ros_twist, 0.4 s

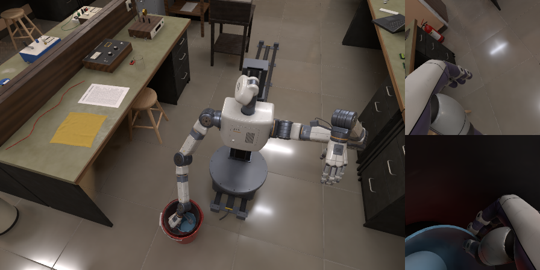R 518 -356 131, -5 5 -100, 74 -67 -7, 0, tips 15 42 123, 20 53 125, 6 50 125, -10 43 56, -22 41 51. L 420 340 1006, 0 0 -100, -100 0 0, 96, tips 15 12 123, 21 -106 124, 4 -106 125, -13 -107 122, -28 -104 102. Base. Camera 1042 -9 1873, -62 -16 -77, -23 97 -2

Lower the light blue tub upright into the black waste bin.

right_twist: {linear: {x: 0.000, y: 0.000, z: -0.024}, angular: {x: 0.00, y: 0.00, z: 0.00}}
right_gripper: {position: 0.000}
right_thumb: {thumb_x: -0.007, thumb_y: -0.097, thumb_z: 0.053}
right_index: {index_x: 0.002, index_y: 0.052, index_z: 0.022}
right_middle: {middle_x: 0.004, middle_y: 0.054, middle_z: 0.032}
right_ring: {ring_x: 0.000, ring_y: 0.000, ring_z: 0.000}
right_little: {little_x: 0.000, little_y: 0.000, little_z: 0.000}
left_twist: {linear: {x: 0.000, y: 0.000, z: 0.000}, angular: {x: 0.00, y: 0.00, z: 0.00}}
left_gripper: {position: 0.096}
left_thumb: {thumb_x: 0.000, thumb_y: 0.000, thumb_z: 0.000}
left_index: {index_x: 0.000, index_y: 0.000, index_z: 0.000}
left_middle: {middle_x: 0.000, middle_y: 0.000, middle_z: 0.000}
left_ring: {ring_x: 0.000, ring_y: 0.000, ring_z: 0.000}
left_little: {little_x: 0.000, little_y: 0.000, little_z: 0.000}
cmd_vel: {linear: {x: 0.000, y: 0.000}, angular: {z: 0.000}}
